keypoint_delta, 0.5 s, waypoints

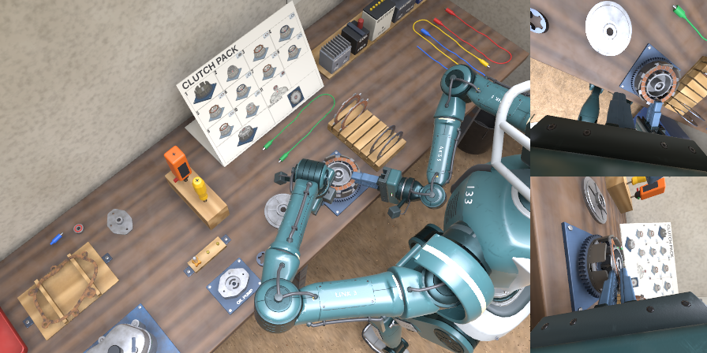R 204 1253 591, -88 26 40, -23 -97 11, 7. L 96 1183 496, 16 98 12, 47 -18 86, 0. Base. Camera 1328, -3 90 43, 100 4 0

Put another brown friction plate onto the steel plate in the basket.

R523439494521548486507536498 L500500499503499506499501498 B500500500
